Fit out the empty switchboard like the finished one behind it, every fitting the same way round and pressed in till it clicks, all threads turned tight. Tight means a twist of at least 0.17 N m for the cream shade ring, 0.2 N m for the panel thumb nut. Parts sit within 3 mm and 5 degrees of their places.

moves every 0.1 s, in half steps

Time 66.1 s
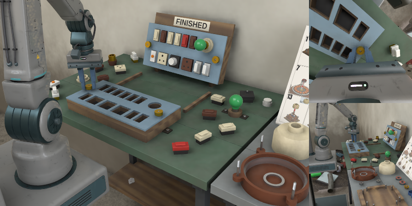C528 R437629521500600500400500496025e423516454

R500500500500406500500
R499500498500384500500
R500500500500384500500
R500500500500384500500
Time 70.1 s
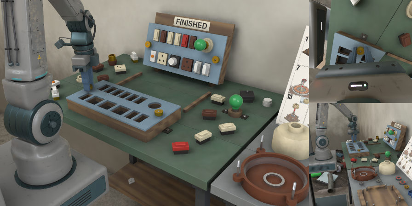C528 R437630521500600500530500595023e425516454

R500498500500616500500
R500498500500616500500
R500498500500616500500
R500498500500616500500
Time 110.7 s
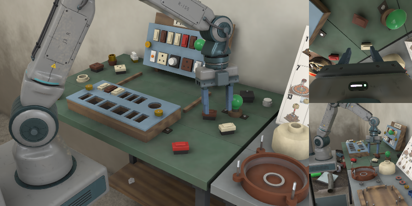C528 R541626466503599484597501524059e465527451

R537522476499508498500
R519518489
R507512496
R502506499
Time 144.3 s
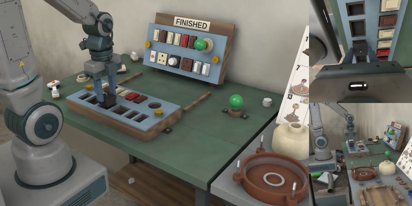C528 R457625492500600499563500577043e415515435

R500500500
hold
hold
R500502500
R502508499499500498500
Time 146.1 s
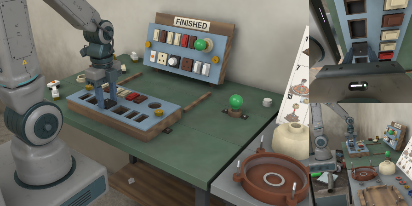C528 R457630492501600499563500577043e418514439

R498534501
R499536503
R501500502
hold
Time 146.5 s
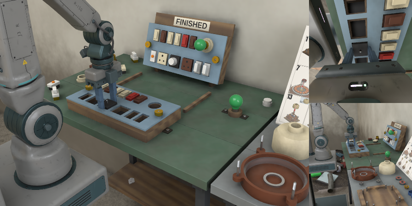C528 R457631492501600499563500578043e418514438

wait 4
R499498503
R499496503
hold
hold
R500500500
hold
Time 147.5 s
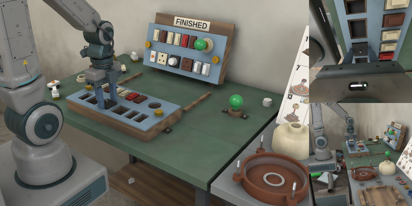C528 R457631492501600499563500578043e418514438

hold
hold
R500500500500500500516
hold
hold
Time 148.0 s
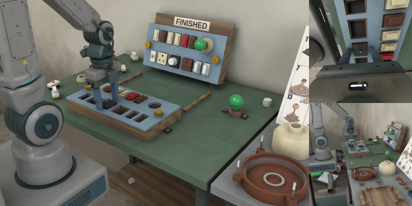C528 R457631492501600499563500578059e418514438

hold
R500492500
R499472503
R487458514
R459456542
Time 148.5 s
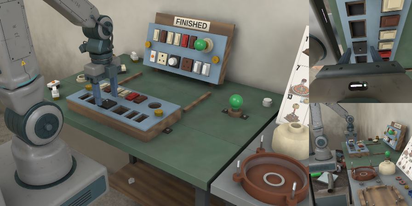C528 R456626493501600499563500577059e415514436

R433464568500498500500
R417478584500494500500
R408490589500494500500
R406498593501494502500
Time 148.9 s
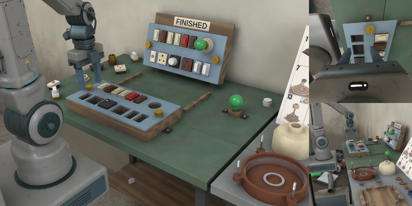C528 R440620509502600499561500579059e416514439

R406502593501494502500
R406506593501494502500
R407510595501494502500
R407516595501494502500
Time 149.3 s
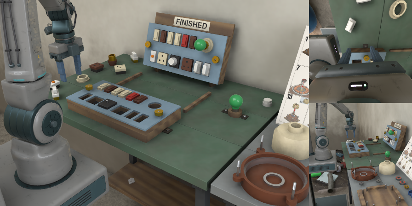C528 R420621528501600499557500582059e423516455

R411522590501494502500
R418526582501494502500
R430528570
R449530552501498502500
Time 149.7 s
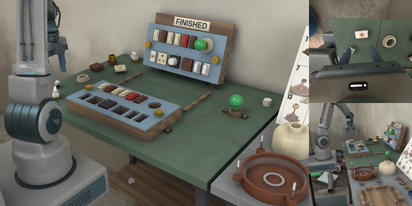C528 R404625544501600499554501584059e425522474

R467528535503498501500
R483522519
R492514507
R499508503
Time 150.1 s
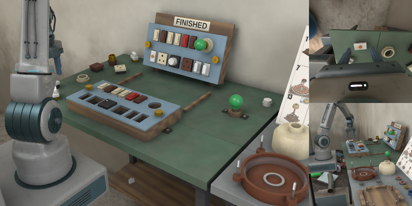C528 R398630550500600500553500584059e425525481

hold
hold
hold
R500508500
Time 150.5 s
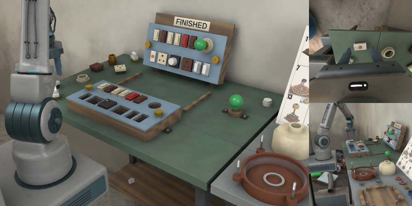C528 R398631550500600500553500584059e425525482

R500518500
R500524500
R500522500
R502518499
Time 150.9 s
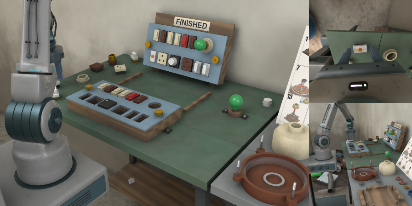C528 R398636550500600500553500585059e425526484

R500512500
R500506500
hold
hold
hold
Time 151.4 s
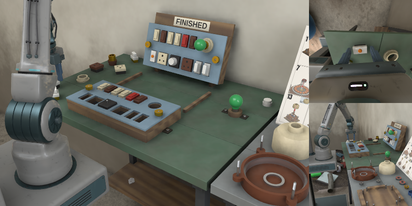C528 R398637550500600500553500585059e425527485

R500500500500500500472
hold
hold
hold
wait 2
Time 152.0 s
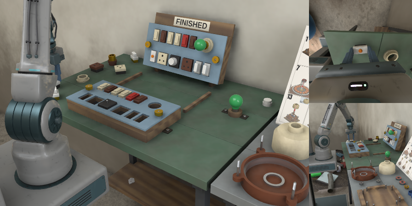C528 R398637550500600500553500585043e425527485

R503480498
R506460494
R520440479500502500500
R535432461
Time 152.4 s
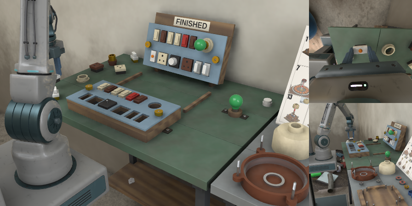C528 R401628548500600500554500584043e425524479

R554436441500504500500
R566448426500506500500
R575464418497508499500
R579478416497508499500
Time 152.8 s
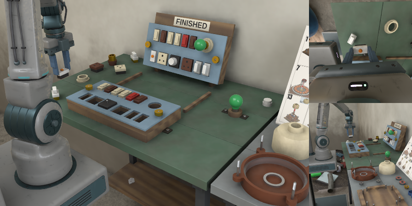C528 R415618532500600500558500582043e423517459

R579490416498508501500
R578500414500508500500
R573510422499506498500
R564518431499504498500
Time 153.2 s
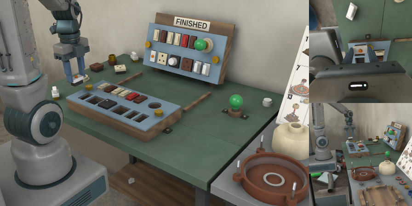C528 R431619515500600500562500579043e418515443

R547524450
R532526463500502500500
R519522480
R507516492
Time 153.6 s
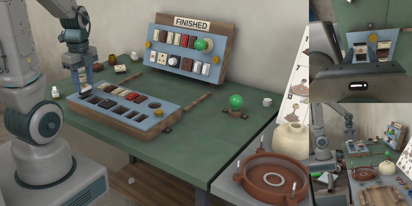C528 R437624508500600500563500578043e416514440

R502510499
hold
hold
R500500500
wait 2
R500502500
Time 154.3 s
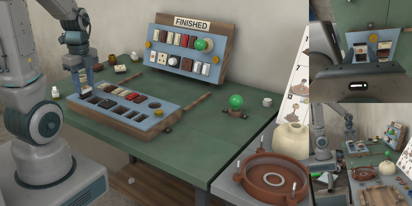C528 R437625509500600500563500578043e417514440

R500506500
R500510500
R500512500
R500512500
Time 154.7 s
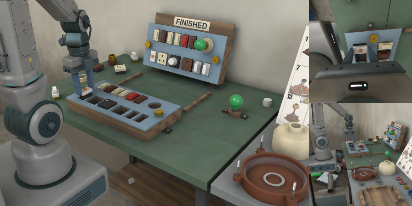C528 R437627509500600500563500578043e418514442

R500512500
R500512500
R500512500
R500514500
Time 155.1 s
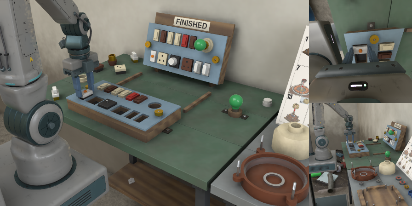C528 R437629509500600500563500578043e419514443

R500518500
R500518500
R500520500
R500524500
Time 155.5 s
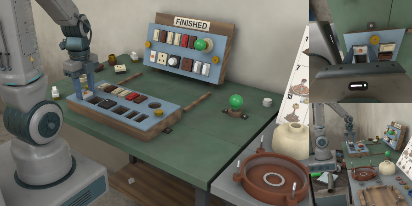C528 R437630509500600500563500578043e419514444

R500528500
R500528500
R500530500
R500536500
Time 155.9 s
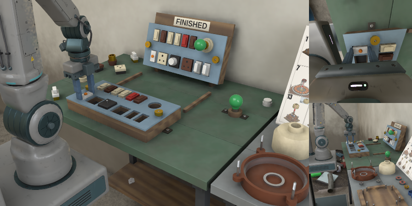C528 R437631509500600500563500578043e420514445

R501500502
hold
hold
hold
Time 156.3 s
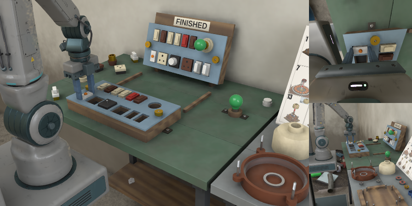C528 R437631509500600499563500578043e420515445

hold
hold
R500498500
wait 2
R500496500500500500516
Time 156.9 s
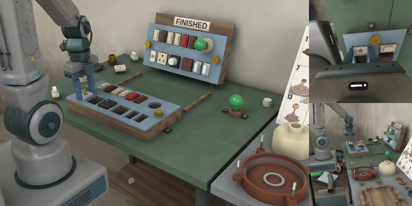C528 R437631509500600499563500578043e420515444

hold
hold
hold
R501492502
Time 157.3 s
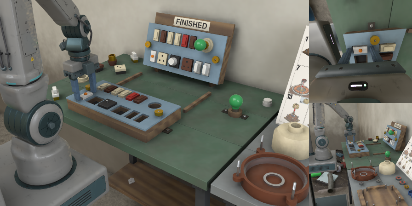C528 R437630509500600499563500578059e419515444

R503476505
R508464526500512500500
R518464559500532500500
R526472589500556500500
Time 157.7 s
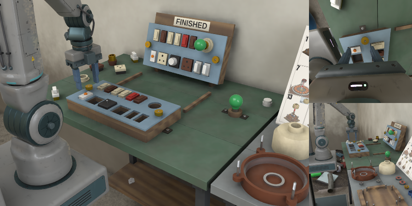C528 R439623517500600500574500567059e420515445

R531484602500576500500
R529492603500588500500
R530498600500592500500
R529500594500592500500
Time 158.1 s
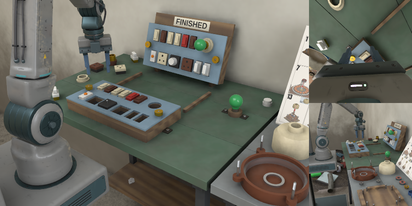C528 R445621538500600499599500510059e431518462

R527504591500594500500
R526506589502594499500
R527508591502592499500
R527510591502592499500
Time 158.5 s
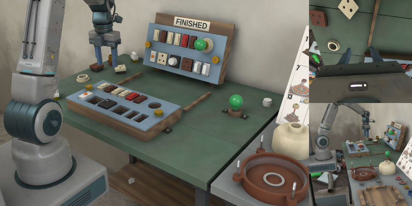C528 R451622558499600499584500446059e436525478

R527516595502594499500
R527520595500588500500
R527524591500578500500
R523528577502564499500
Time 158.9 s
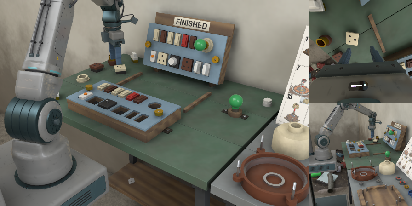C528 R457627577499600499538499407059e437536496

R517528557502546499500
R511524535502528499500
R505518518502514499500
R501512506
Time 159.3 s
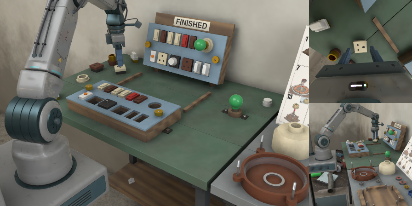C528 R458632584499600499520500402059e438543504

hold
R502504499
hold
hold
hold
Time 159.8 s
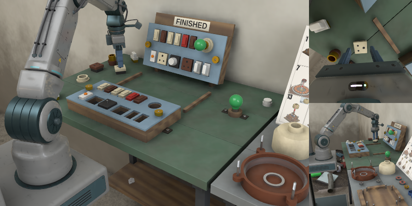C528 R458632584499600500520500402059e438544504

R500506500
R500512500
R500518500
R499518498
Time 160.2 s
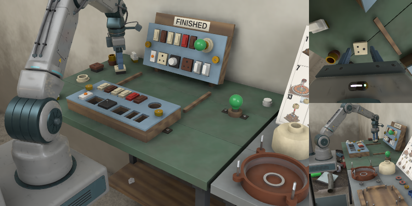C528 R458635584499600500520500402059e438544505

R499514498
R500508500
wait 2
R500500500
hold
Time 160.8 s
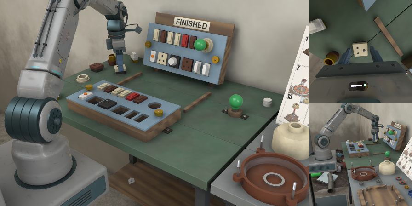C528 R458637584499600500520500402059e438545505

R500500500500500500472
hold
hold
hold
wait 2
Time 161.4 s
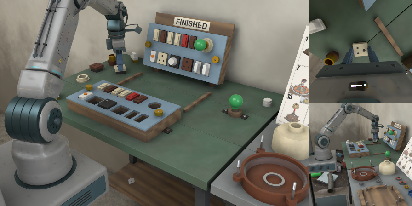C528 R458637584499600500520500402043e438545505

R500482496
R498462485500496500500
R494448457500476500500
R491448427498452501500
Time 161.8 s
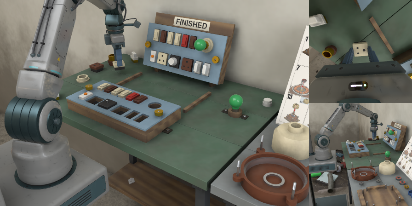C528 R458629578500600500532500405043e438540501

R486452402498432501500
R483462390500418500500
R482472388500410500500
R482476393498408501500
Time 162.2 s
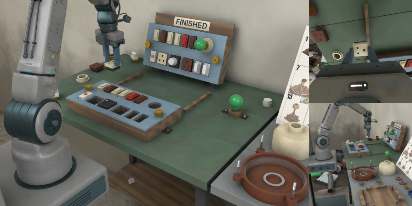C528 R454622556500600500580500439043e436526481

R484482396498406501500
R484486396498406501500
R483490394498406501500
R482492395500406500500
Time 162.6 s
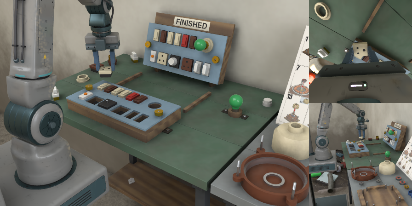C528 R451619534500600500600500504043e432518462

R482496393500406500500
R483500390497408499500
R483506394497418499500
R485512405498430501500
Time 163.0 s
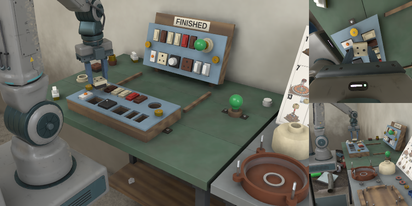C528 R447620511500600500579500561043e421515444

R490516425498448501500
R493520447500466500500
R495518471500482500500
R497514486500492500500
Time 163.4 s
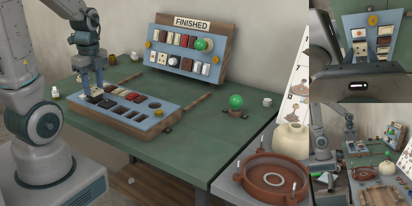C528 R446623501500600500564500577043e415514436

R501508497
R502504499
hold
R500500500
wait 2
R500502500
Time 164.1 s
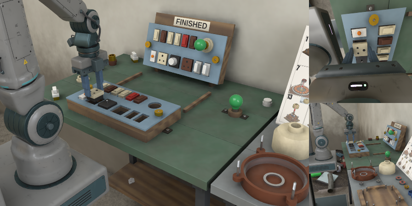C528 R446625501500600500563500577043e415514437

R500508500
R500512500
R500512500
R500510500
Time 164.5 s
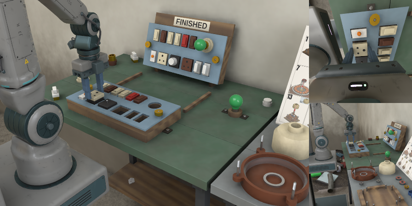C528 R446627501500600500563500577043e416514438

R500510500
R500512500
R500512500
R500512500
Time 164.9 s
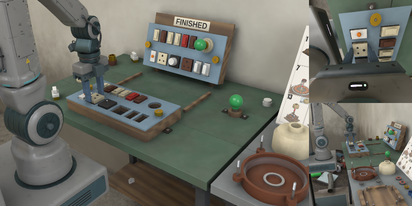C528 R446629501500600500563500577043e418514440

R500512500
R500512500
R500512500
R500518500
